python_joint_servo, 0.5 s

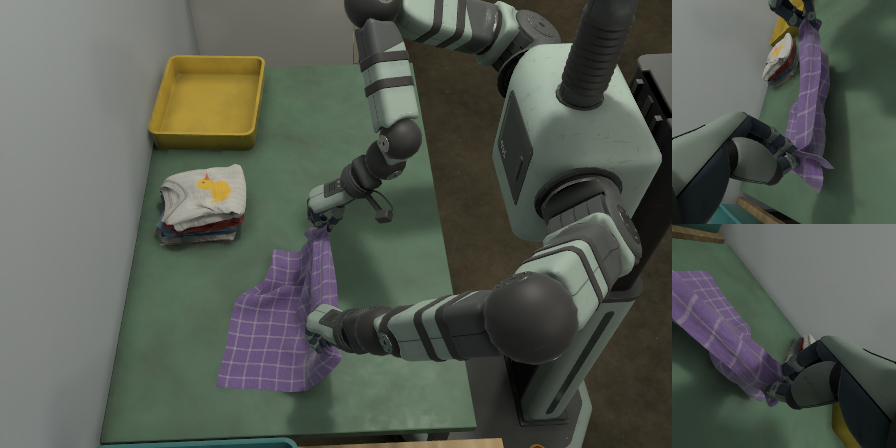R joints 116 1 58 123 71 30 32, 438 -31 930, 7 -1 -100, 100 -2 7, 0, tips 12 31 105, 18 41 105, 4 41 106, -10 38 102. L joints 139 42 6 126 -3 7 -78, 439 208 929, 7 0 -100, -69 72 -5, 0, tips 14 -37 103, 18 -47 106, 4 -44 104, -10 -39 102. Torso joints 757. Base. Camera 449 741 1920, -3 -62 -79, -100 5 -1
right.servo_j([2.025, 0.021, 1.005, 2.142, 1.237, 0.516, 0.556])
right.gripper.move(0.000)
right.move_thumb(0.012, 0.031, 0.105)
right.move_index(0.018, 0.041, 0.105)
right.move_middle(0.004, 0.041, 0.106)
right.move_ring(-0.010, 0.038, 0.102)
left.servo_j([2.423, 0.741, 0.106, 2.205, -0.049, 0.121, -1.358])
left.gripper.move(0.000)
left.move_thumb(0.014, -0.037, 0.103)
left.move_index(0.018, -0.047, 0.106)
left.move_middle(0.004, -0.044, 0.104)
left.move_ring(-0.010, -0.039, 0.102)
torso.move(0.757)
base.move(0.000, 0.000, 0.000)

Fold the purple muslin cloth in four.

right.servo_j([1.958, -0.025, 0.977, 2.192, 1.203, 0.487, 0.629])
right.move_thumb(0.017, 0.065, 0.087)
right.move_index(0.015, 0.021, 0.094)
right.move_middle(0.004, 0.031, 0.100)
left.servo_j([2.339, 0.753, 0.068, 2.248, -0.047, 0.127, -1.363])
left.move_thumb(0.017, -0.062, 0.088)
left.move_index(0.016, -0.027, 0.096)
left.move_middle(0.004, -0.037, 0.101)
torso.move(0.758)
